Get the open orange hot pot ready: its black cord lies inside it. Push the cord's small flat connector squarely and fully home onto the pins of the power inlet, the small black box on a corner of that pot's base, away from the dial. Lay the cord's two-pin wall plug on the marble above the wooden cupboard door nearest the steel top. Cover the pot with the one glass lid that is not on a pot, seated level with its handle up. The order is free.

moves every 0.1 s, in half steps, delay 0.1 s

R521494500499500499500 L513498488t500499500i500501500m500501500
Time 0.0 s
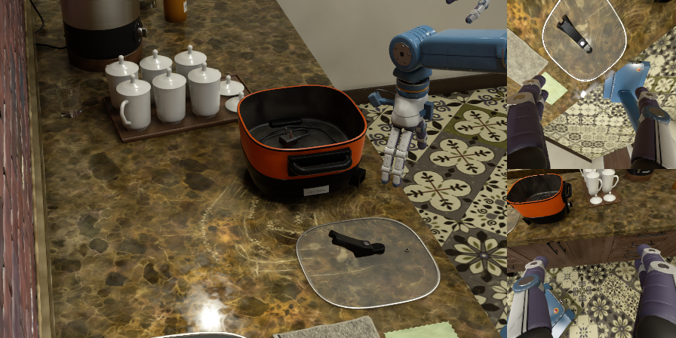C534 R635724766421560485482501598126t500425646i512574647m488574647e750643753 L573728591502600496554502584126t500575645i512426647m488426647e632646535

L512498486500498500500t500488500i500512500m500512500
L499506496500498511500
R521494500500500497500 L487512509499498525500t500489500i500511500m500511500
R523494501 L479514522501500537500t500492499i500510499m500510499
L470514533505504544500t500494500i500511500m500511500
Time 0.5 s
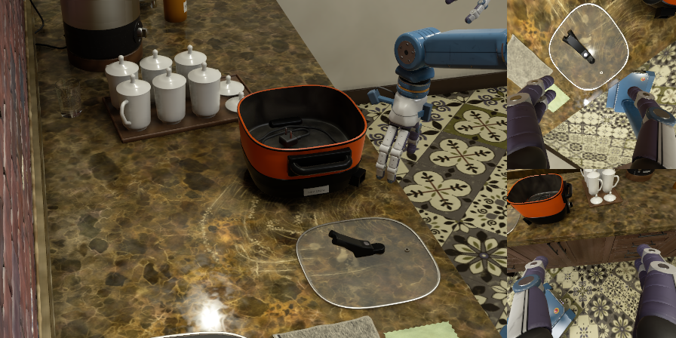C534 R635725766422561485482502598126t500425646i512574647m488574647e750643752 L569730594489599496552509585107t500563646i512439647m488439647e632645537

L464514544509506551500t500494500i500511500m500511500
L461510552516510553500t500494500i500512500m500512500
L459508562523514552500t500493500i500512500m500512500
L460504566529516547500t500492500i500512500m500512500
L465500565532518535500t500492500i500512500m500512500
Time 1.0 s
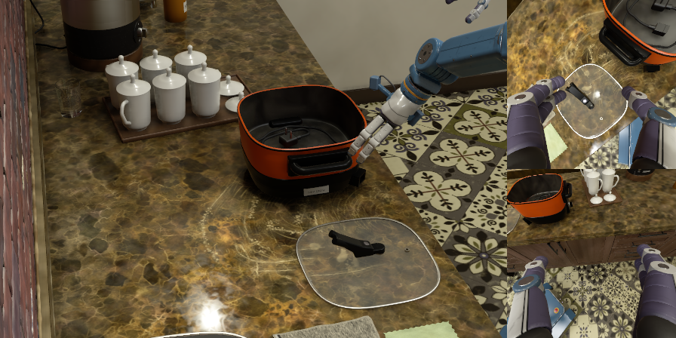C534 R635725766422561485482502598126t500425646i512574647m488574647e750643752 L556732611447584510551523583080t500553646i512456647m488456647e629641542

L469496561534516526500t500492500i500512500m500512500
L474492551536512513500t500491500i500512500m500512500
L480492537532508503500t500491500i500505500m500505500
L486492523527504494500t500490500i500505500m500505500
L493490510519502494500t500488500i500503500m500503500
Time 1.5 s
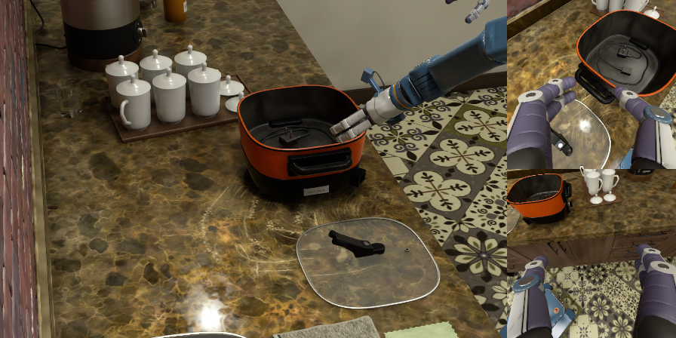C534 R635725766422561485482502598126t500425646i512574647m488574647e750643752 L547732628438569538558506581054t500541646i512470647m488470647e624640550

Lt500495500i500501500m500501500
L503488486t500490498i500510498m500510498
Lt500495500i500501500m500501500
Lt500486497i500510498m500510498
L501488483503498500500t500499501i500497501m500497501
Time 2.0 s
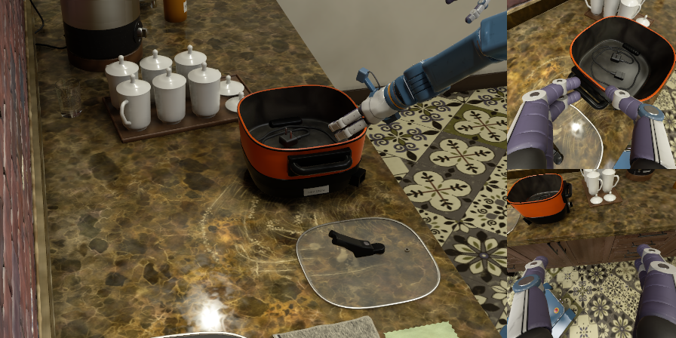C534 R635725766422561485482502598126t500425646i512574647m488574647e750643752 L547732631440568543558500581035t500528645i512476646m488476646e622639553

L496490484504498499500
L486490485504496496500t500505501i500495501m500495501
L475490485507492493500
L465488489512490489500
L458488493515490484500
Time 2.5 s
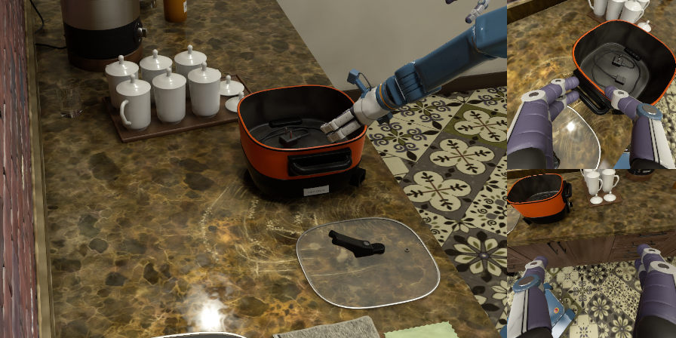C534 R635725766422561485482502598126t500425646i512574647m488574647e750643752 L542733631441568544555494583037t500528645i512473647m488474647e621639556

L452486495518488481500
L450486499515488475500
L447490508511486468500
L451492512507480464500
L459490527507478464500
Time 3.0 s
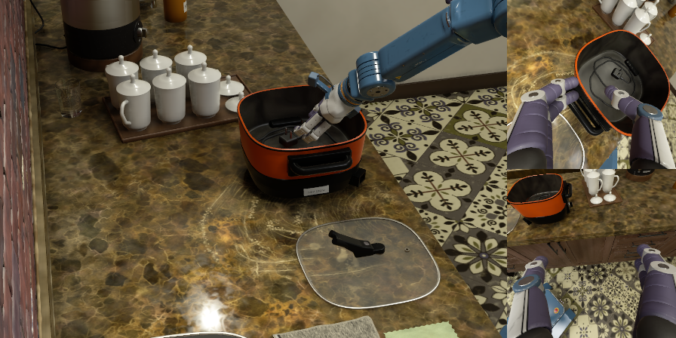C534 R635725766422561485482502598126t500425646i512574647m488574647e750643752 L526733636455576546539470587038t500528645i512473647m488473647e614639575

L469494537506478462500
L481496544503478462500
L492496548499476460500
L505498553496474460500
L523506552492474461500
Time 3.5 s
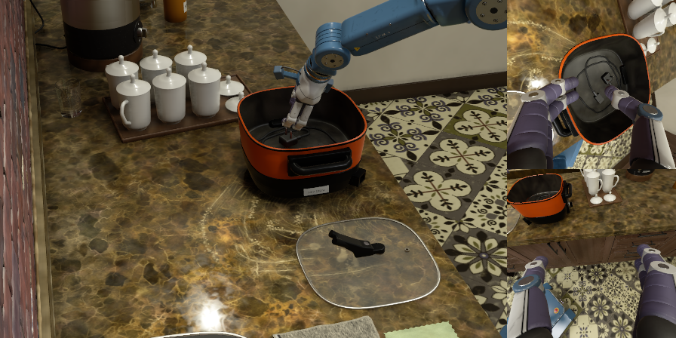C534 R635725766422561485482502598126t500425646i512574647m488574647e750643752 L521733648473587541510460591038t500528645i512473647m488473647e610644593

L542514549487474463500
L553518546485474463500
L563524540483476464500
L571530530484478468500
L576534520484480471500
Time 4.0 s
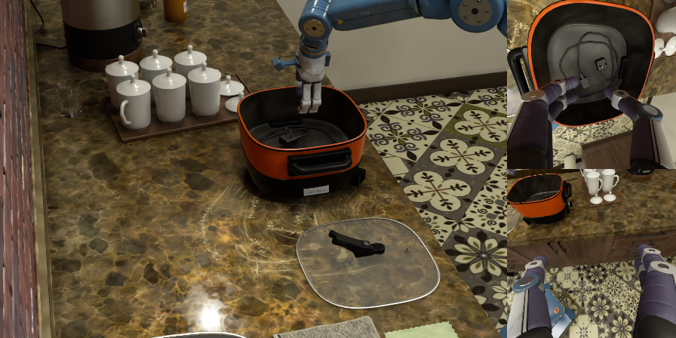C534 R635725766422561485482502598126t500425646i512574647m488574647e750643752 L528733662493596527479472594038t500528645i512473647m488473647e609654612

L576534512484482474500
L569532502485486478500
L563534494488492481500
L556536487491496484500
hold
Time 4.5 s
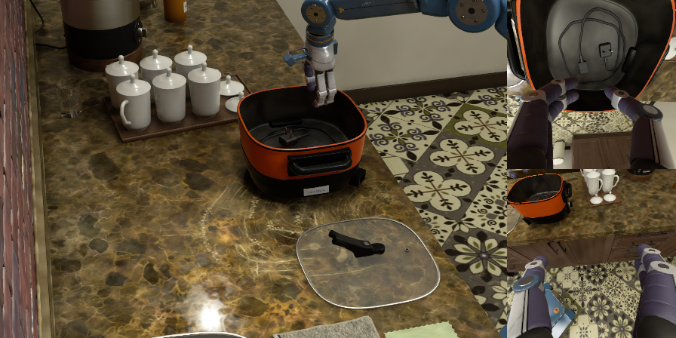C534 R635725766422561485482502598126t500425646i512574647m488574647e750643752 L535734669501598518464483592038t500528645i512473647m488473647e610658620

hold
hold
hold
hold
R524500500 L542536481
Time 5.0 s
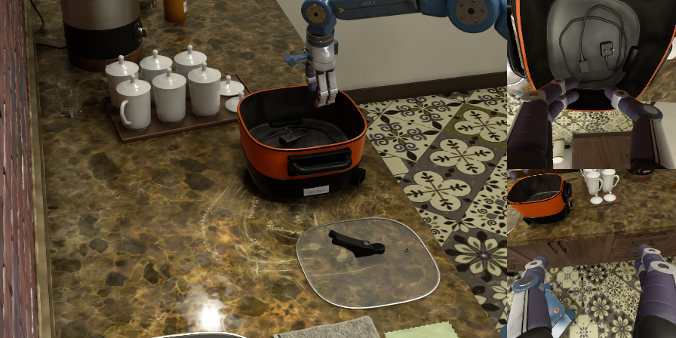C534 R635725766422561485482502598126t500425646i512574647m488574647e750643752 L536734669502598518464484592038t500528645i512473647m488473647e610658620

R524512500e453504497 L542548481e484594515
R521526500e453520497 L542562481e484608515
R520540501e451530496 L541576479e484620515
R520546501e446532498 L539580480495500491500e484622515
R521544500e449532498 L538578482e484620515
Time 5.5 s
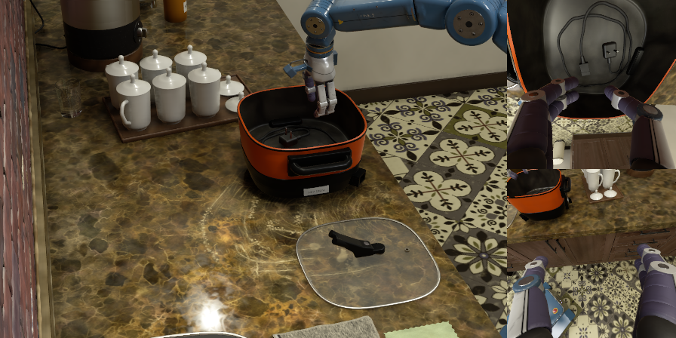C534 R635734766422561485482502598126t500425646i512574647m488574647e749651753 L536744669502598518464484592038t500528645i512473647m488473647e610668620

R521536500e452528498 L538568482496500493500e485614514
R521532500e453526497 L538560482e485610514
R521532500e453528497 L538562482e485612514
R520532501e453528497 L538564482e485614514
R520534501e453530497 L536564483e485614514
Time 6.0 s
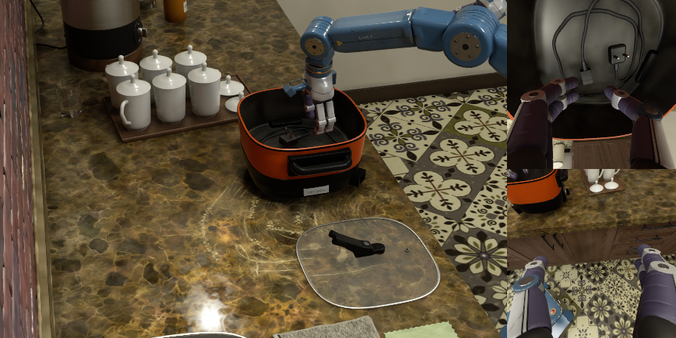C534 R636744766422561485482502598126t500425646i512574647m488574647e749660753 L536754669501598518464484592038t500528645i512473647m488473647e610677620

R520532501e455528495 L535558485e485612514
R520522501e459524494 L535548485e487606512
Re459508494 L535532482497500494500e487588512
R520496498
hold
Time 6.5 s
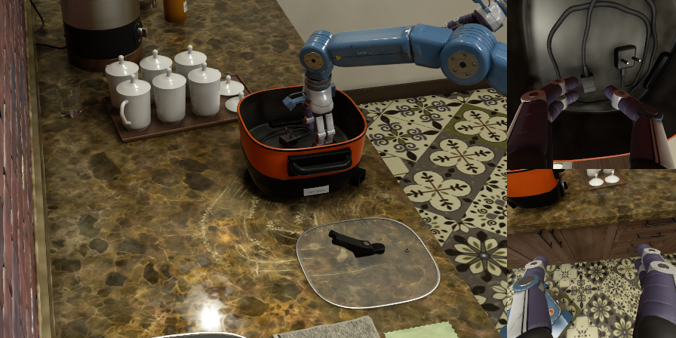C534 R635751766422561485482502598126t500425646i512574647m488574647e749669752 L536760669502598518464484592038t500528645i512473647m488473647e610686620

hold
hold
L529538484
L528552483497500494500
L529558481
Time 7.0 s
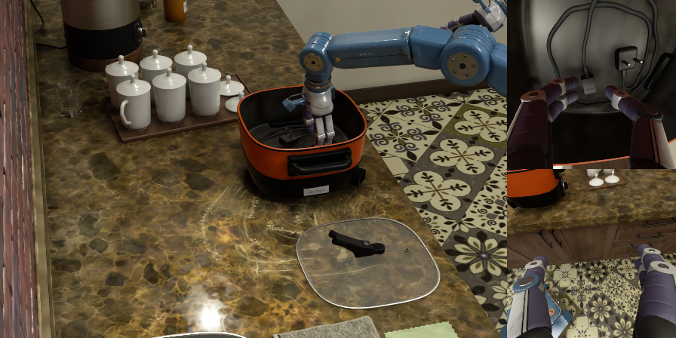C534 R635751766422561485482502598126t500425646i512574647m488574647e749669752 L535763668502598518464484592038t500528645i512473647m488473647e610687620

L529552481
L532548482
L533546483
L535534485
hold
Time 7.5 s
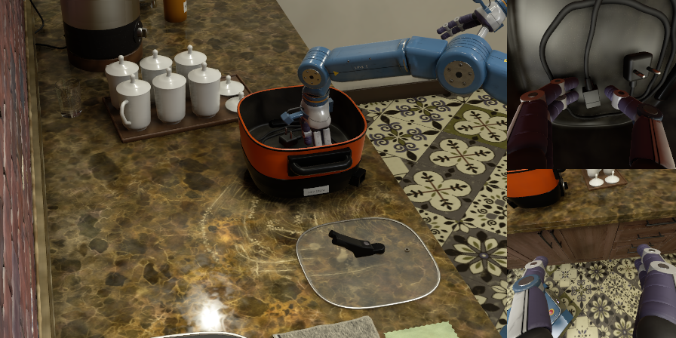C534 R636751766422561485482502598126t500425646i512574647m488574647e749669752 L535770668501598518464484592038t500528645i512474646m488473647e608691621

Lt500495500i500503501m500505500
hold
Lm500505500
Lt500495500i500503501m500505500
Lt500496500i500504501m500505500
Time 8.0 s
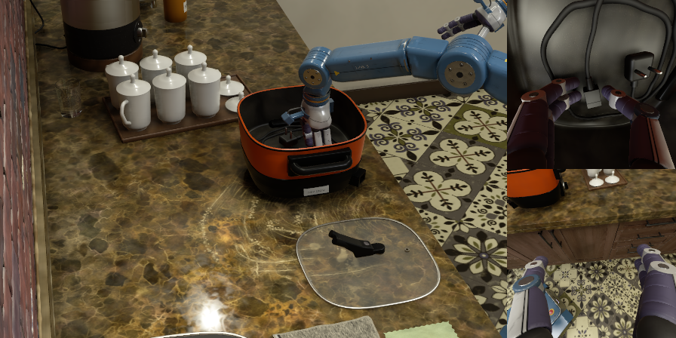C534 R636751766422561485482502598126t500425646i512574647m488574647e749669752 L535770668501599517464484592030t500524645i512475646m488478647e609692621

Lt500496500i500499501m500505500
Lt500496500m500505500
Lt500496500m500505500
Lt500494498i500505500m500505498
Lt500481491i500516496m500516493
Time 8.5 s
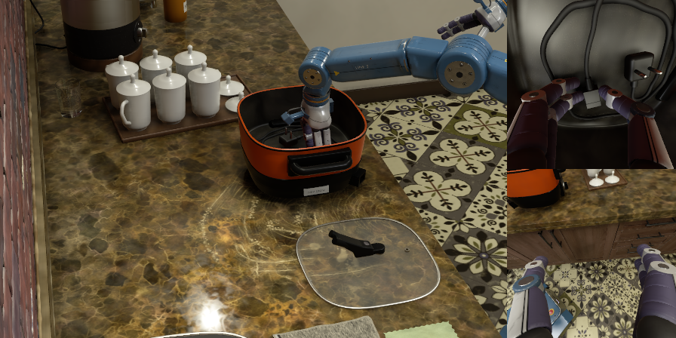C534 R636751766422561485482502598126t500425646i512574647m488574647e749669752 L535770668501599517464484592023t500519646i512475646m488482647e609692621

Lt500469482i500526490m500526487
Lt500467480i500524490m500529485
Lt500468481i500519492m500530486
hold
hold
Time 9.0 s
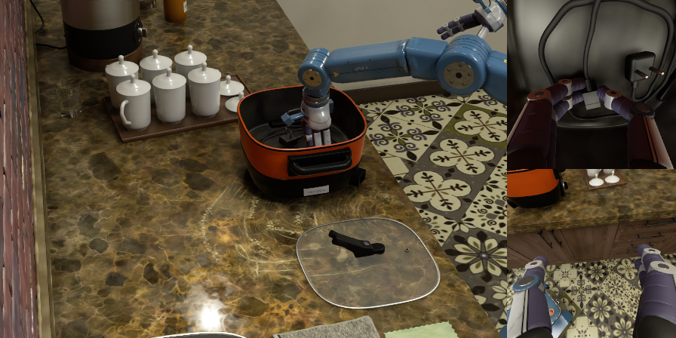C534 R636751766422561485482502598126t500425646i512574647m488574647e749669752 L535771668502598518464484592015t500516643i512485644m488483646e608692621

L533500483499506496500
L536476483499514499500
L538462482497530503500m500532484
L543464479496544504500t500471484i500521491m500533483
L545464478494558505500
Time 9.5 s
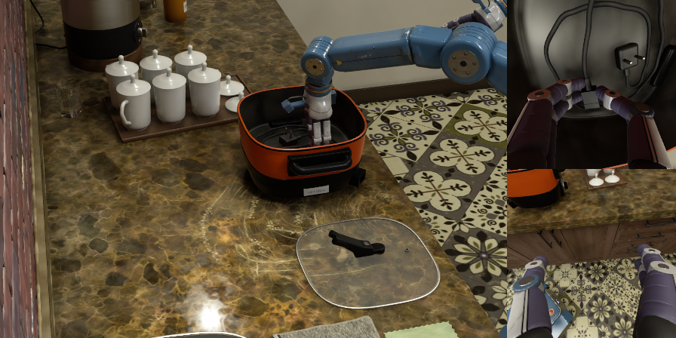C534 R635751766422561485482502598126t500425646i512574647m488574647e749669752 L536762667500598518480483596014t500514643i512484644m488481647e610685620

L542460478494570505500
L539454478494580508500
L538450479494584511500
L539444480494588514500
L539446480494586514500
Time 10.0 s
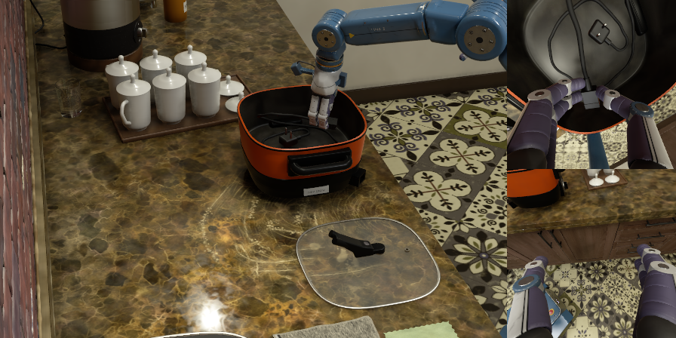C534 R635751766422561485482502598126t500425646i512574647m488574647e749669752 L540746665498599515547488587014t500514643i512484645m488482647e616671617

L541458476492588512500
L544476474491588508500
L546490474491588508500
L548496472491588508500
R521494500 L548498472491590508500
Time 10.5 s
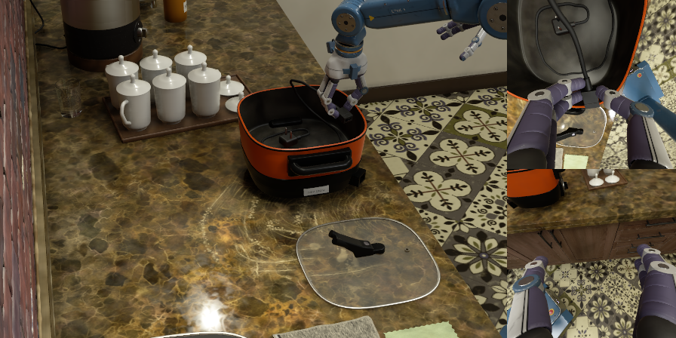C534 R635751766422561485482502598126t500425646i512574647m488574647e749669752 L550738659497599510597500526014t500514643i512484645m488482647e624658613

L548498472490590509500
L548500472488588508500
L548500472490588507500t500472485i500521490m500534482
L548498472490588507500
L549498471490588507500
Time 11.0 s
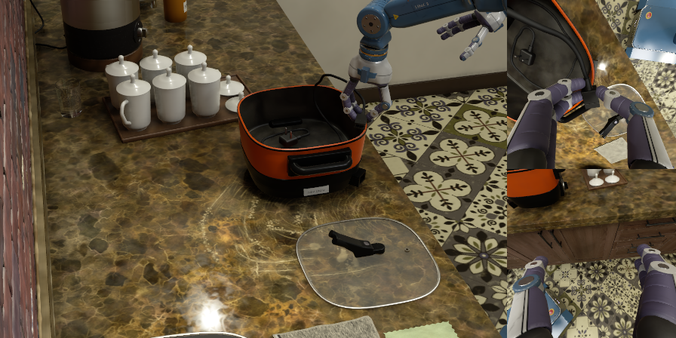C534 R635751766422561485482502598126t500425646i512574647m488574647e749669752 L562739652495600504584506447015t500514643i512484645m488482647e633649609

L549498471490588507500
L548502472491588508500
L542512475490588507500
L535528479487586507500
L523552487487582504500
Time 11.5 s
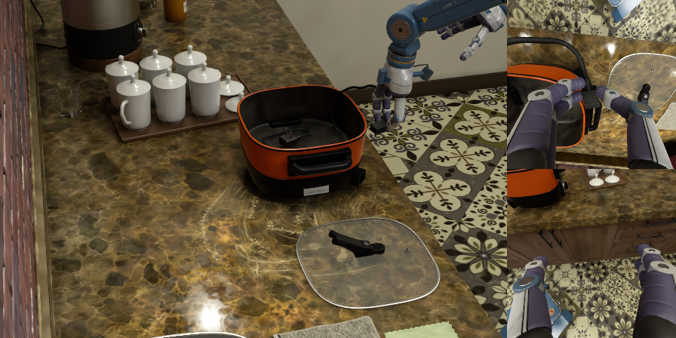C534 R635751766422561485482502598126t500425646i512574647m488574647e749669752 L573741646490599501519503402015t500514643i512484644m488482647e642641605

L513576493486580502500
L506588497486576502500
L501588499489572502500
L501582499489562502500
L501574499491552502500
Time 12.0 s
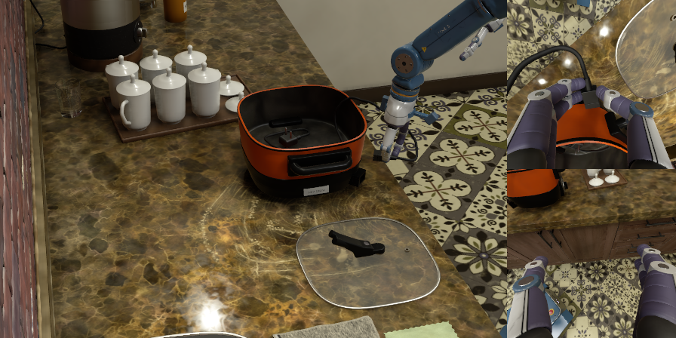C534 R635751766422561485482502598126t500425646i512574647m488574647e749669752 L575764645486599497447490416015t500514643i512484644m488482647e636648613

L496562501494536503500
L490554504496520501500
L487546507499510501500
L488536508
L494520503
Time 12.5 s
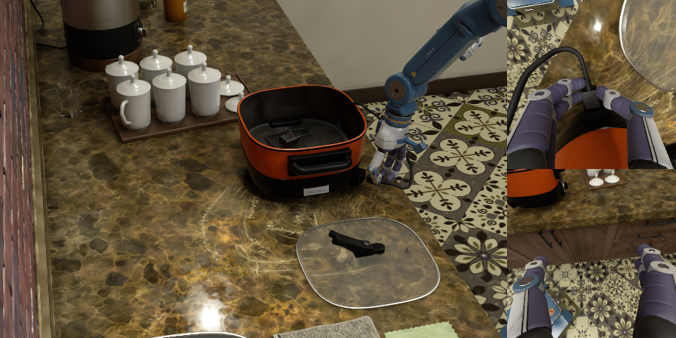C534 R635751766422561485482502598126t500425646i512574647m488574647e749669752 L572778646485599496432487428015t500514643i512484644m488482647e629656618

L501504499
hold
Lt500473486i500522490m500534481
hold
hold
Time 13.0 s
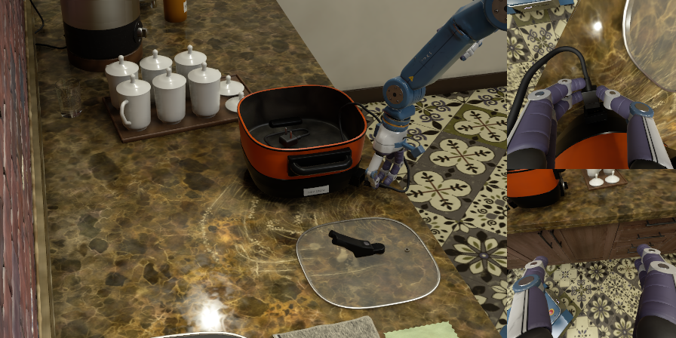C534 R635751766422561485482502598126t500425646i512574647m488574647e749669752 L571780647485599497432487428015t500515643i512484644m488482647e628658619

hold
L504496496
hold
hold
hold
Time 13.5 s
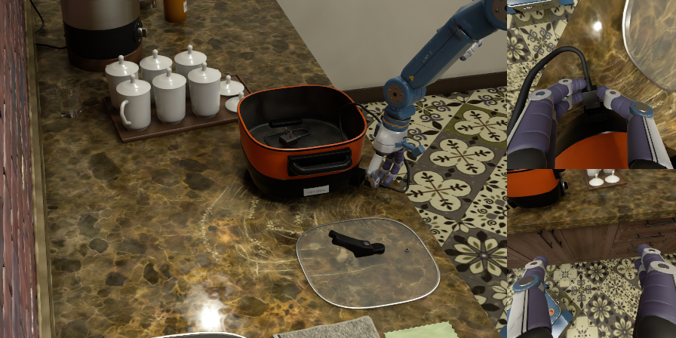C534 R635751766422561485482502598126t500425646i512574647m488574647e749669752 L572779647485599497432487428015t500515644i512485644m488483646e628657619

L494496500502500496500
L489496502505500493500
L492498500506500495500
hold
hold
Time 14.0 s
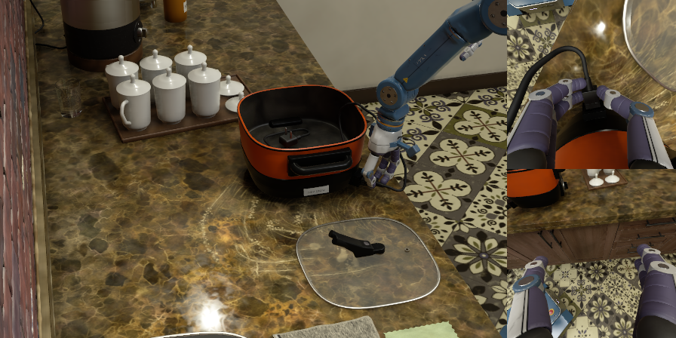C534 R635751766422561485482502598126t500425646i512574647m488574647e749669752 L570779647489599500431492428015t500515644i512485644m488483646e626658617

hold
hold
hold
L499498499499502501500
L499496501
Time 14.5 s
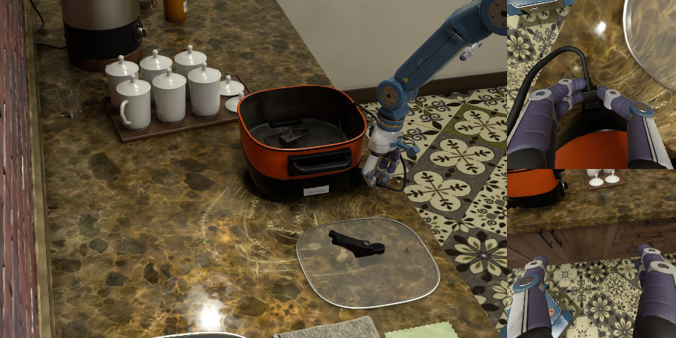C534 R635751766422561485482502598126t500425646i512574647m488574647e749669752 L570779647488599500431492428015t500515644i512485644m488483646e625658617

L499496501
L497498503
L494498503t500468481m500530486
L491498505
L490500504
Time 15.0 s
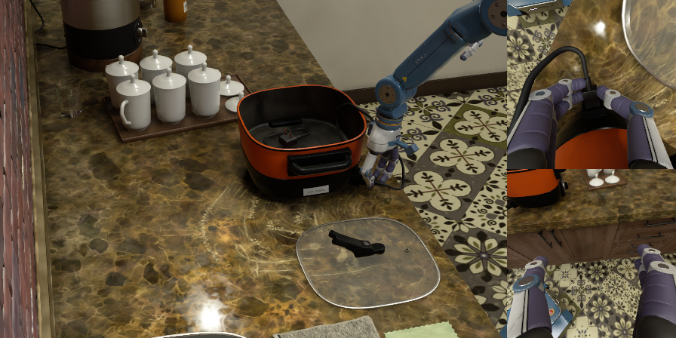C534 R636751766422561485482502598126t500425646i512574647m488574647e749669752 L569779648488599499431491428015t500515644i512485644m488482647e625659618

L490500504
L493498504
hold
hold
hold
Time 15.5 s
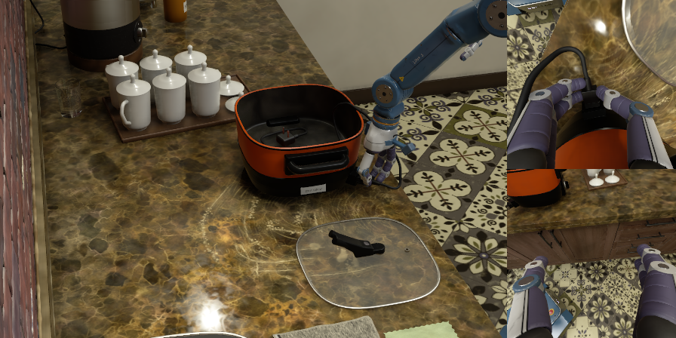C534 R635751766422561485482502598126t500425646i512574647m488574647e749669752 L567779649488599499431491428014t500515644i512484644m488482647e625660618

L503498497
L506498495
L506496495504500499500
L503494494506500497500
L503496494506500497500
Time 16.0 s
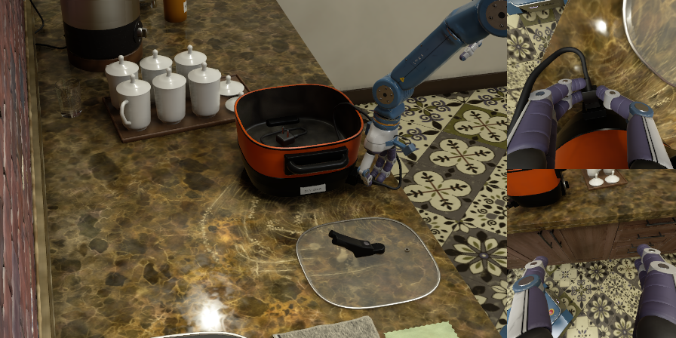C534 R635751766422561485482502598126t500425646i512574647m488574647e749669752 L568779649489599501431493428014t500515644i512484644m488482647e625659617

hold
L503498497
hold
hold
L501498499499500499500
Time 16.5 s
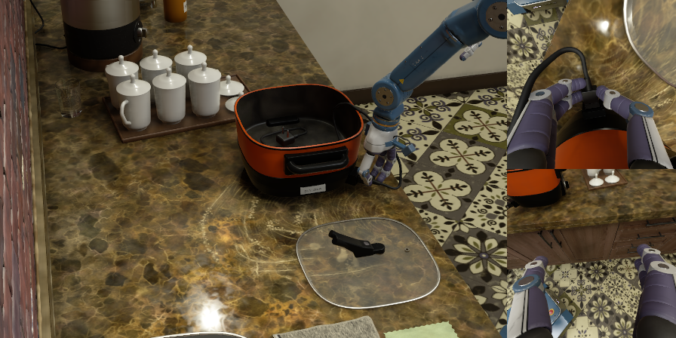C534 R635751766422561485482502598126t500425646i512574647m488574647e749669752 L568779649490599503431495428014t500515644i512484644m488482647e624659615

L501498499497498494500
L501498499
L499498499
L499498499
L499498499
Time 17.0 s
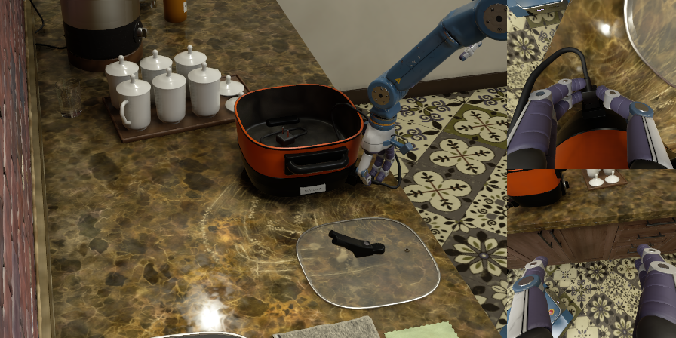C534 R635751766422561485482502598126t500425646i512574647m488574647e749669752 L567779649493600502431496428014t500515644i512484644m488482647e623660616

L499496499
L497498500
hold
hold
L501498501500490500500
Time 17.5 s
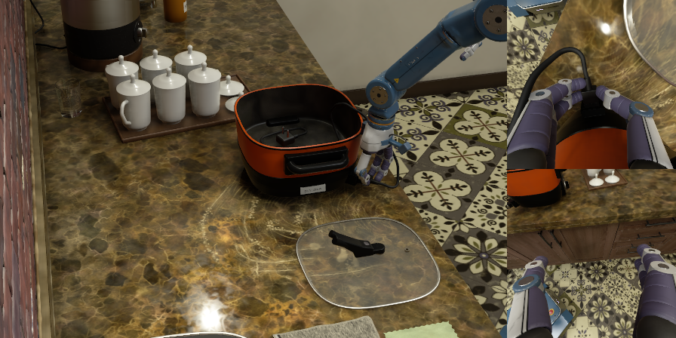C534 R635751766422561485482502598126t500425646i512574647m488574647e749669752 L566779649493600502431496428014t500514643i512484644m488482647e623661616

L501498504500484500500
L499498501500496500500
L497498497501514501500
L494498497501522501500
L494498497500520500500
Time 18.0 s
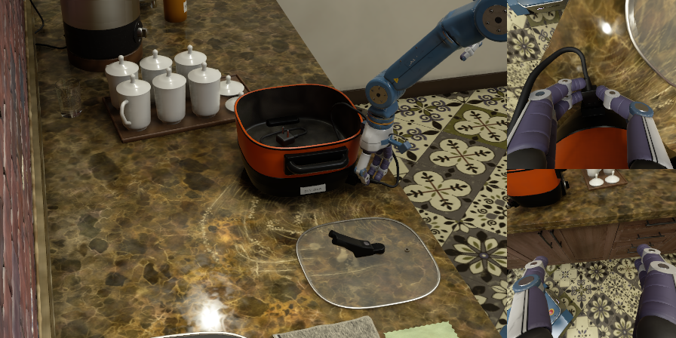C534 R636751766422561485482502598126t500425646i512574647m488574647e749669752 L566779649493600502431497428014t500514644i512484644m488482647e623661616

L496498501500504500500
L498498504501488501500
L500498506500478503500
L500498506499480501500
L497498503500496500500
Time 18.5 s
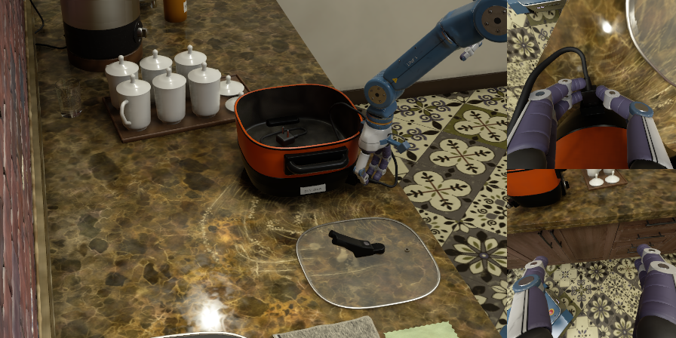C534 R635751766422561485482502598126t500425646i512574647m488574647e749669752 L566779650493600501434496425014t500514643i512484644m488482647e622662616

L496498498501512501500
L494498497501522501500
L493498498500520500500
L496498501500504500500
L500498503500490503500
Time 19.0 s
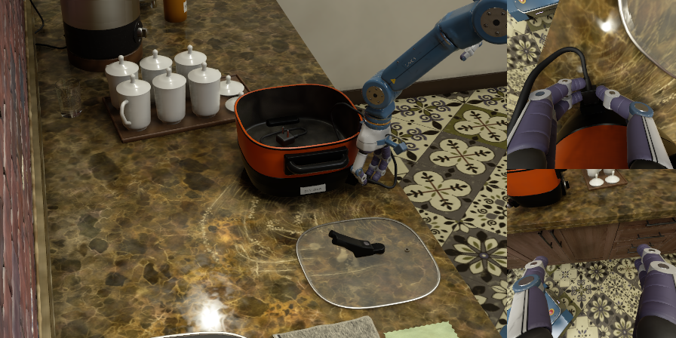C534 R636751766422561485482502598126t500425646i512574647m488574647e749669752 L565779650494600502427497432014t500514643i512484645m488482647e622662616

L500498503500488503500
hold
hold
L501498499
L503498497t500478488i500515494m500524489
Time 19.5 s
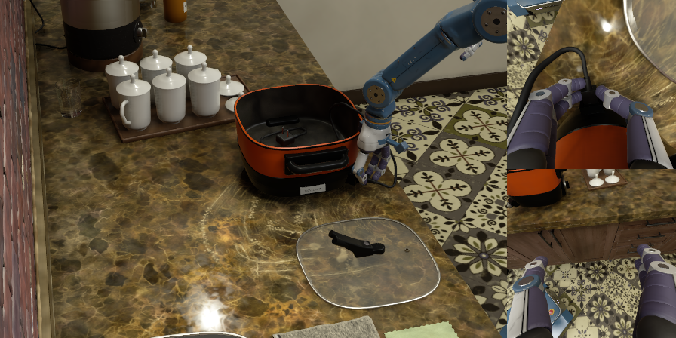C534 R636751766422561485482502598126t500425646i512574647m488574647e749669752 L565779650493600502431496428014t500514643i512484645m488481647e622662616

Lt500496498i500502500m500508497
Lt500509502i500493502m500496499
Lt500511502i500492502m500495499
Lt500512502i500491501m500494499
Lt500507501i500495501m500496500
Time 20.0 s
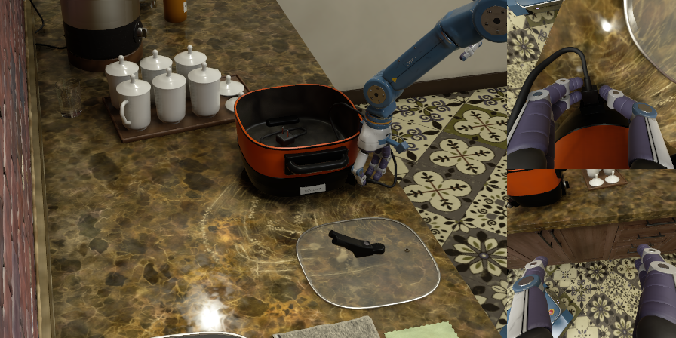C534 R635751766422561485482502598126t500425646i512574647m488574647e749669752 L565779650493600502431496428027t500522645i512478646m488478646e622662616

L504494496t500506500i500494500m500495500
L509476492t500503500i500495500
L513454488500502500500t500505500i500492500m500494500
L518438487499510501500t500516500i500479499m500484500
L519432485496520501500t500527500i500465497m500473500
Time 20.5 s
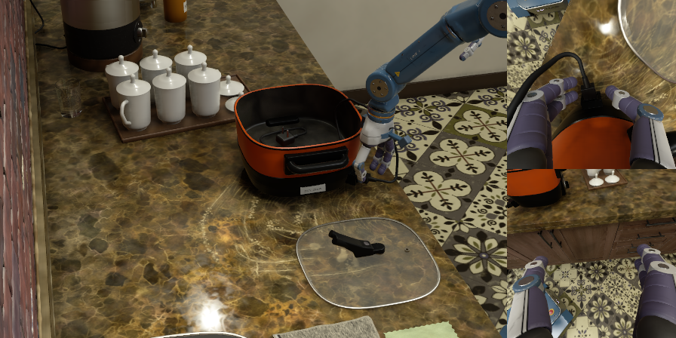C534 R635751766422561485482502598126t500425646i512574647m488574647e749669752 L566773649493600502430496429043t500530646i512470647m488471646e624658614

L517426489494530503500t500529500i500458495m500471500
L514420495493538504500i500463494
L511422498490546504500i500482496
L507426499488550505500i500492498
L496444504491554508500t500501500i500502501
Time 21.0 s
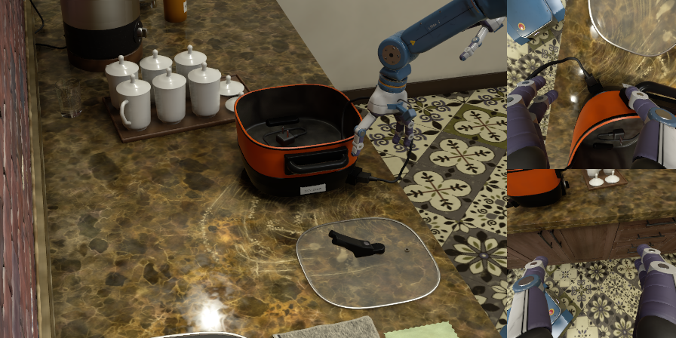C534 R635751766422561485482502598126t500425646i512574647m488574647e749669752 L569754647489599498410489457109t500561646i512428643m488441647e635648611

L485462511493556510500i500503502
L478474515493556510500i500503501
L474482516493556510500i500507502
L470488517494556511500i500508502
L471492516495554513500
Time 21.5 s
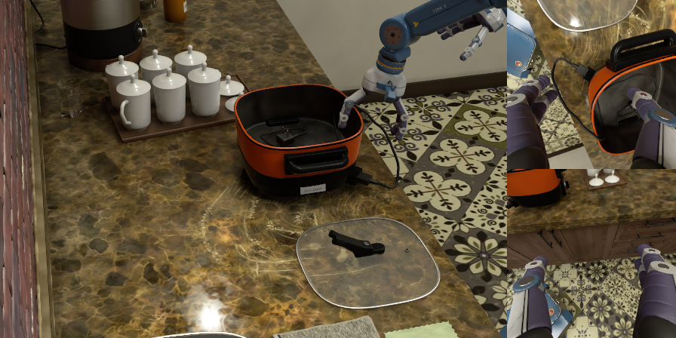C534 R635751766422561485482502598126t500425646i512574647m488574647e749669752 L563745651479598499402479507107t500562646i512435645m488440647e639645612

L474506516495550513500i500504501
L481524512495540510500
L488550505497526506500
L496568501500514503500
L501576499
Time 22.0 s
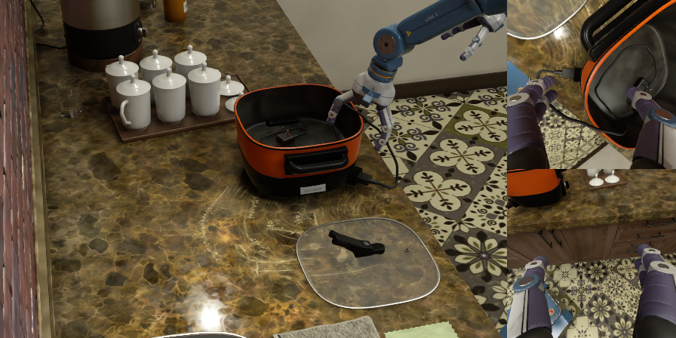C534 R635751766422561485482502598126t500425646i512574647m488574647e749669752 L557753655472596504413473542105t500561646i512439647m488440647e635649614

L503572497500504500500
L503564497
L503550497501502501500
L503530497
hold
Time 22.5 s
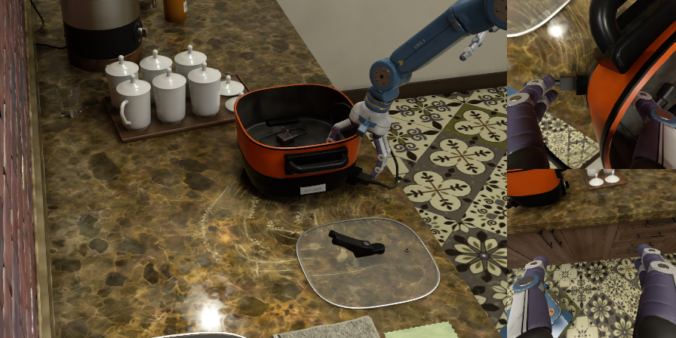C534 R635751766422561485482502598126t500425646i512574647m488574647e749669752 L557770655473596506415473545104t500561646i512439647m488440647e628657618

hold
hold
hold
L501508499499506499500
L501518501499510499500
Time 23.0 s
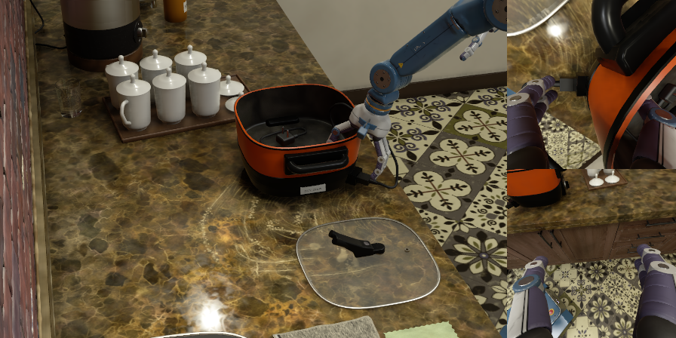C534 R635751766422561485482502598126t500425646i512574647m488574647e749669752 L557770655472596506415473545104t500561646i512439647m488440647e627657618

L500518503
L499512501500502500500
L497508500
L497506500
L496506501
